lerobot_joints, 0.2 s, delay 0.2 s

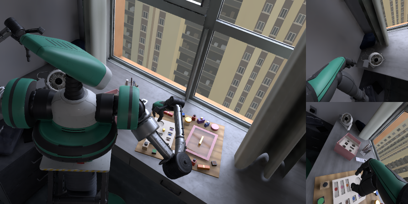R joints -48 38 49 135 78 -71 -31, 268 -373 1013, -1 1 -100, 86 51 0, 15, tips 15 26 124, 15 68 126, 6 44 75, -10 40 66, -21 39 59. L joints 88 78 -58 124 76 -93 51, 420 301 1268, 0 0 -100, -98 -17 0, 96, tips 15 12 123, 21 -106 124, 4 -106 125, -13 -107 122, -28 -104 102. Torso joints 381. Base. Camera -741 -182 2046, 73 -11 -67, -4 -99 13
{"right_j1.pos": -48.5, "right_j2.pos": 38.1, "right_j3.pos": 49.0, "right_j4.pos": 134.6, "right_j5.pos": 78.0, "right_j6.pos": -70.9, "right_j7.pos": -30.6, "right_grip.pos": 15, "right_thumb_x.pos": 14.9, "right_thumb_y.pos": 25.9, "right_thumb_z.pos": 124.3, "right_index_x.pos": 15.4, "right_index_y.pos": 67.6, "right_index_z.pos": 125.6, "right_middle_x.pos": 6.4, "right_middle_y.pos": 43.8, "right_middle_z.pos": 74.6, "right_ring_x.pos": -9.9, "right_ring_y.pos": 40.4, "right_ring_z.pos": 66.2, "right_little_x.pos": -21.5, "right_little_y.pos": 38.8, "right_little_z.pos": 59.4, "left_j1.pos": 88.5, "left_j2.pos": 78.2, "left_j3.pos": -57.7, "left_j4.pos": 123.6, "left_j5.pos": 76.1, "left_j6.pos": -92.8, "left_j7.pos": 51.3, "left_grip.pos": 100, "left_thumb_x.pos": 15.1, "left_thumb_y.pos": 12.0, "left_thumb_z.pos": 123.1, "left_index_x.pos": 21.1, "left_index_y.pos": -105.7, "left_index_z.pos": 124.2, "left_middle_x.pos": 4.0, "left_middle_y.pos": -106.3, "left_middle_z.pos": 125.3, "left_ring_x.pos": -12.5, "left_ring_y.pos": -106.8, "left_ring_z.pos": 121.6, "left_little_x.pos": -28.1, "left_little_y.pos": -104.4, "left_little_z.pos": 102.2, "t1.pos": 381.4, "forward.pos": 0.0, "left.pos": 0.0, "turn_left.pos": 0.0}

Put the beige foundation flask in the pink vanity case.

{"right_j1.pos": -50.9, "right_j2.pos": 25.5, "right_j3.pos": 41.2, "right_j4.pos": 134.3, "right_j5.pos": 73.3, "right_j6.pos": -68.2, "right_j7.pos": -34.2, "right_grip.pos": 18, "right_thumb_x.pos": 15.0, "right_thumb_y.pos": 23.7, "right_thumb_z.pos": 124.3, "right_index_x.pos": 15.3, "right_index_y.pos": 69.4, "right_index_z.pos": 125.6, "right_middle_x.pos": 6.3, "right_middle_y.pos": 43.8, "right_middle_z.pos": 74.6, "right_ring_x.pos": -9.8, "right_ring_y.pos": 40.0, "right_ring_z.pos": 65.6, "right_little_x.pos": -21.4, "right_little_y.pos": 38.9, "right_little_z.pos": 59.1, "left_j1.pos": 88.5, "left_j2.pos": 78.2, "left_j3.pos": -57.7, "left_j4.pos": 123.6, "left_j5.pos": 76.0, "left_j6.pos": -92.9, "left_j7.pos": 51.4, "left_grip.pos": 100, "left_thumb_x.pos": 15.1, "left_thumb_y.pos": 12.0, "left_thumb_z.pos": 123.1, "left_index_x.pos": 21.1, "left_index_y.pos": -105.7, "left_index_z.pos": 124.2, "left_middle_x.pos": 4.0, "left_middle_y.pos": -106.3, "left_middle_z.pos": 125.3, "left_ring_x.pos": -12.5, "left_ring_y.pos": -106.8, "left_ring_z.pos": 121.6, "left_little_x.pos": -28.1, "left_little_y.pos": -104.4, "left_little_z.pos": 102.2, "t1.pos": 381.6, "forward.pos": 0.0, "left.pos": 0.1, "turn_left.pos": 0.0}
